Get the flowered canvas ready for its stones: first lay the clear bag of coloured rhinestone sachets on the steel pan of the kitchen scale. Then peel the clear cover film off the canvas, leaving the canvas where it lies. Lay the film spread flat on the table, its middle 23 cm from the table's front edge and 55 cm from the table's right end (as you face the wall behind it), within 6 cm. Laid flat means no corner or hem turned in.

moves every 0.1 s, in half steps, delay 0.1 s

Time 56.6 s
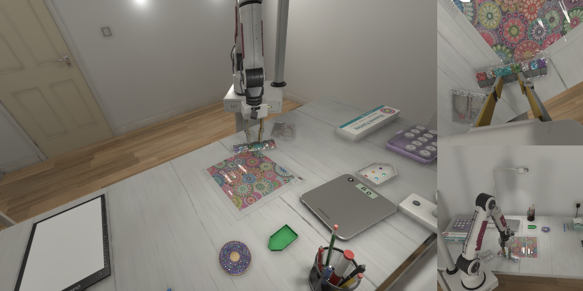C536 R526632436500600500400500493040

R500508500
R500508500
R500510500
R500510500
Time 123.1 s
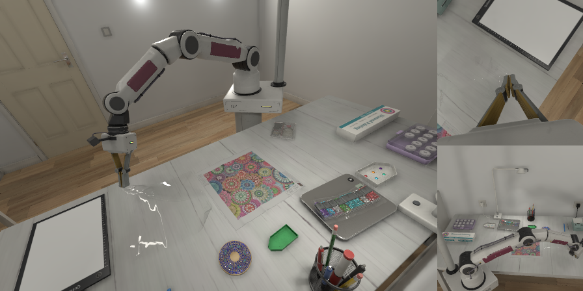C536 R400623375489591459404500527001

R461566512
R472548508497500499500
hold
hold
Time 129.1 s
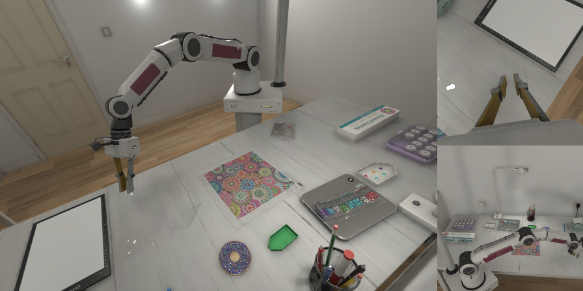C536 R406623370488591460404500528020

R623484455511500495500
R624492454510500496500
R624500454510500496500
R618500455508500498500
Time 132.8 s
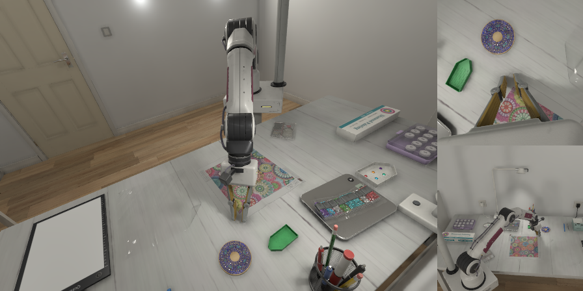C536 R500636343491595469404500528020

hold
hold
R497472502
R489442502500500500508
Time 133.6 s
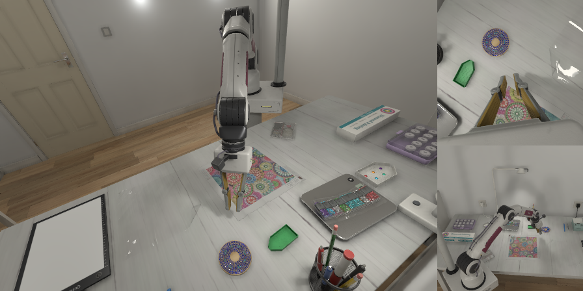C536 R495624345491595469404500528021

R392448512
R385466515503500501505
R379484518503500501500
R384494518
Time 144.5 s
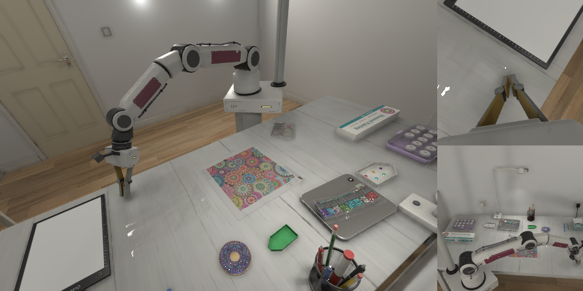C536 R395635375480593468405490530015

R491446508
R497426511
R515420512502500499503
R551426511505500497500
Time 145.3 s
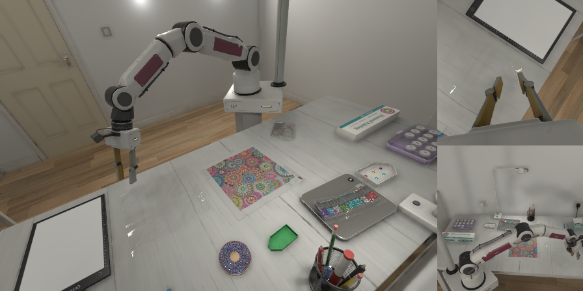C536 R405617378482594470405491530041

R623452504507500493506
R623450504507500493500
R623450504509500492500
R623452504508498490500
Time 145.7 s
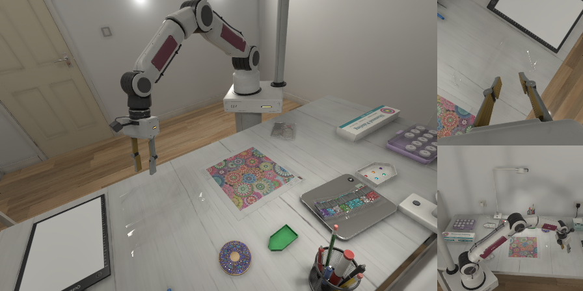C536 R426609379485595474405493530048

R615454504506498491500
R582468503506500494500
R543482502502500496503
R514496501
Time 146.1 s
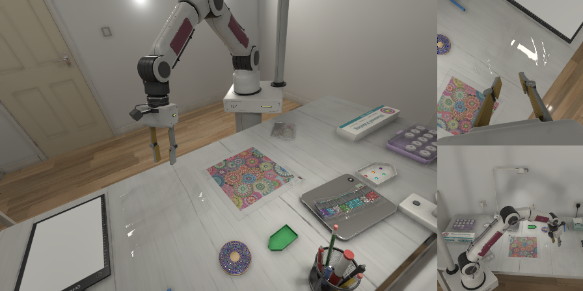C536 R444601379488597477404495529047

hold
hold
hold
hold
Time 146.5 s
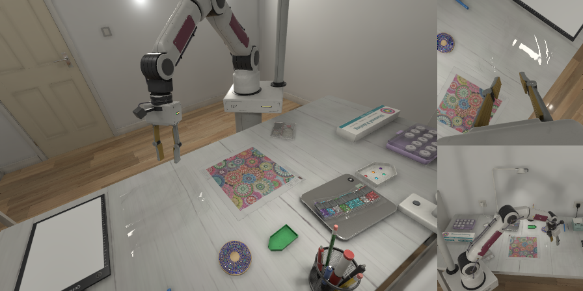C536 R446601379489597477404496529050

hold
R519524477499500498495
R540550454496500498490
R558572434495498496500
R562576429494498494492
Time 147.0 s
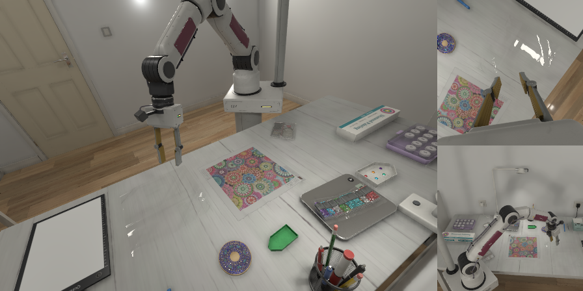C536 R449604377490597477404497529043

R561576427492498495500
R562578429492500495495
R564576428492500495500
R558574431492500495500
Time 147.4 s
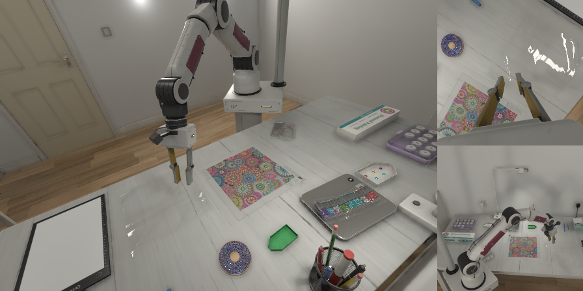C536 R459616365493596474404500528030

R542552450
hold
R508508490
hold
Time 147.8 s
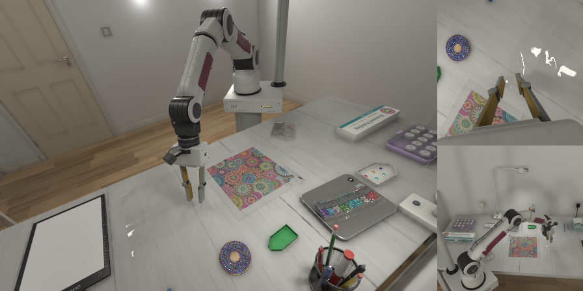C536 R467626356495596471404503528030

hold
hold
R497520502
R494540501
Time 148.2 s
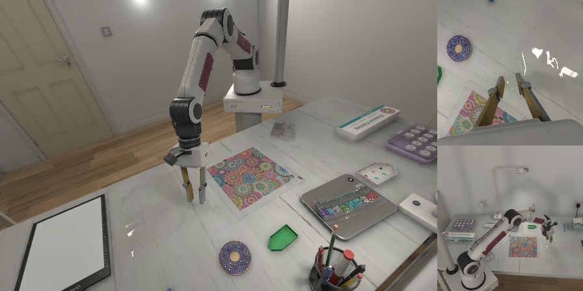C536 R467626356495595471404503528030

R493552504
R494548501
R497534502
R498524501
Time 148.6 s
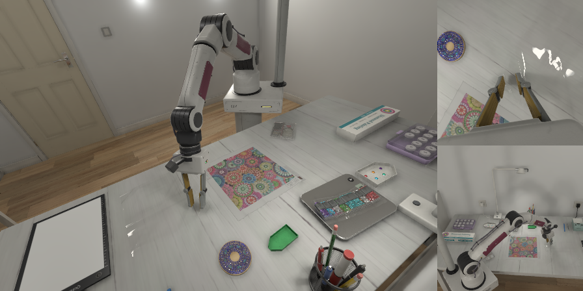C536 R466634356495596471404503528030

R500512500
R500506500500500500512
hold
hold
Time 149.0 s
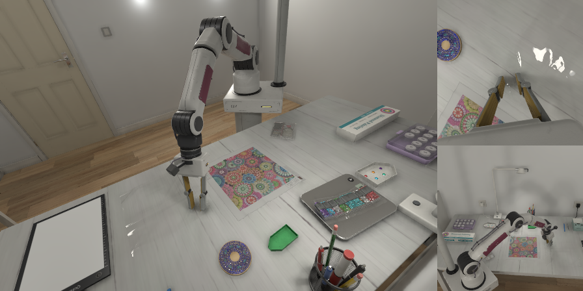C536 R466636356495595471404503528030

hold
hold
hold
R502500499500500500512
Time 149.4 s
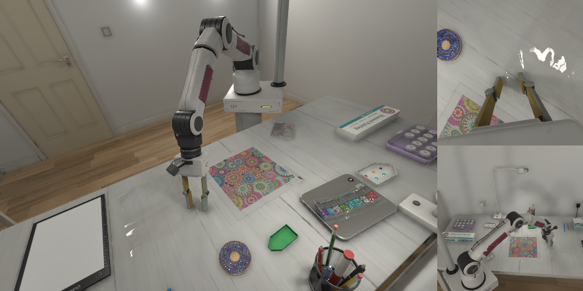C536 R466636356495595471404503528042

R506500499
R511500495500500500512
R516500495
R517502494
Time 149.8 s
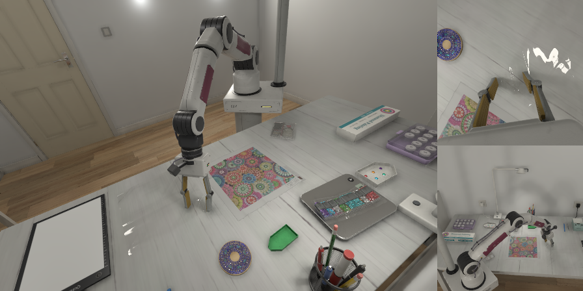C536 R467636356495595471404503528066

R517502494
R516500495
R511500495
hold
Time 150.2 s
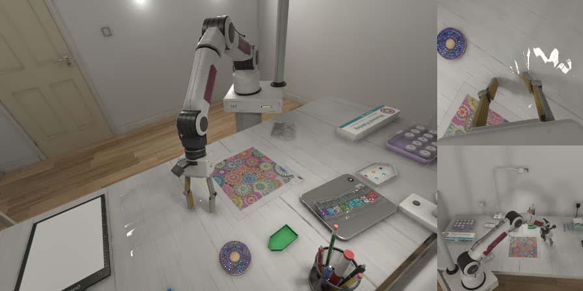C536 R470636355495595471404503528066

hold
hold
R501474502
R500446504
R495420515502500499500
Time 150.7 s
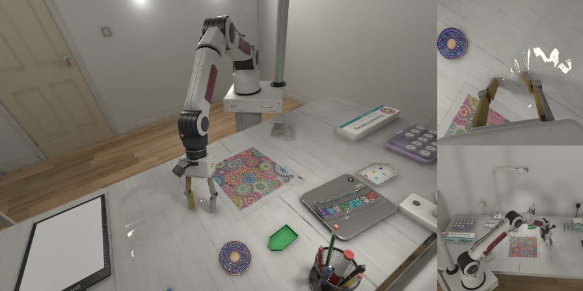C536 R470636355495596471404503528066

R488410531503500501500
R482406551507500503500
R479404565508500505500
R475404574509500504500
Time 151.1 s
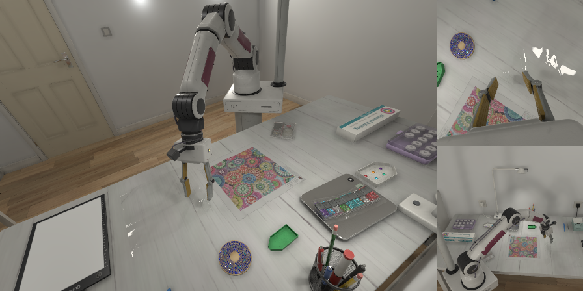C536 R469622359494596472404503528066

R475410574509502504500
R481436554
R492466529
R497490511503500501500
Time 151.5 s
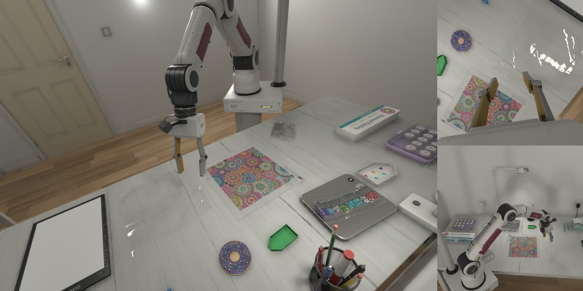C536 R465607370492597476404499529066

R499498503
hold
hold
hold
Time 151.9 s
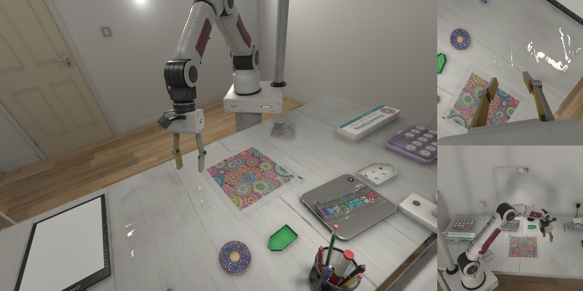C536 R465606372492597477404499529066

hold
hold
hold
hold
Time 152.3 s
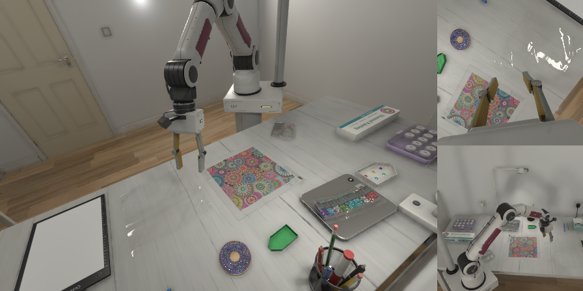C536 R465606372492597477404498529066

hold
hold
hold
hold
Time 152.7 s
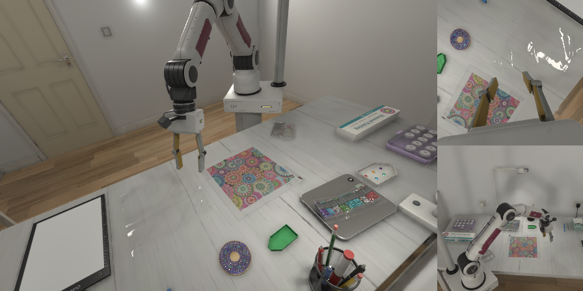C536 R465606372492597477404498529066

done
